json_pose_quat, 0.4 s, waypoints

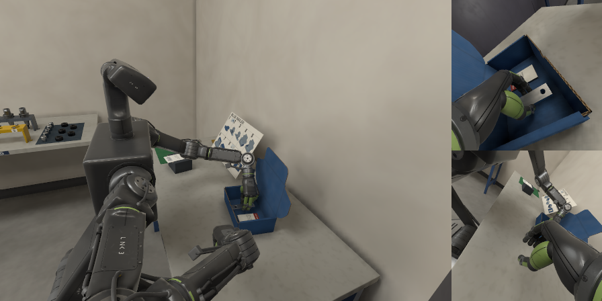R 266 -256 966, 1 17 -99, 10 98 17, 31, tips 15 24 124, 21 70 125, 4 70 125, -12 70 122, -28 72 109. L 499 86 821, -13 -3 -99, 9 100 -4, 27, tips 15 -24 124, 24 -66 125, 6 -66 125, -10 -43 56, -22 -42 51. Base. Camera 96 -727 1569, 30 84 -45, 95 -31 5
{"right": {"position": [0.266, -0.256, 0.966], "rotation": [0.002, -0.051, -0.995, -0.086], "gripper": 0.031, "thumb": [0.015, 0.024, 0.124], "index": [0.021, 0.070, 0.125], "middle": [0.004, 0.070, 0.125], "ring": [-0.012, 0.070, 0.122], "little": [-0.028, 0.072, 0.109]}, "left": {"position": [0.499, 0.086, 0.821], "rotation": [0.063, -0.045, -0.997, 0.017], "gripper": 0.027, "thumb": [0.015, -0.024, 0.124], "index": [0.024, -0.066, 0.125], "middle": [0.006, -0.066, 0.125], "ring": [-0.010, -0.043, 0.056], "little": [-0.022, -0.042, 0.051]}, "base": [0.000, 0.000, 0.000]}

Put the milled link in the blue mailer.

{"right": {"position": [0.265, -0.255, 0.966], "rotation": [0.001, -0.051, -0.995, -0.086], "gripper": 0.030, "middle": [0.004, 0.071, 0.125], "little": [-0.028, 0.073, 0.109]}, "left": {"position": [0.499, 0.086, 0.817], "rotation": [0.062, -0.040, -0.997, 0.011], "gripper": 0.012, "thumb": [0.015, -0.026, 0.124], "middle": [0.006, -0.066, 0.124], "ring": [-0.011, -0.042, 0.056]}, "base": [0.000, 0.000, 0.001]}
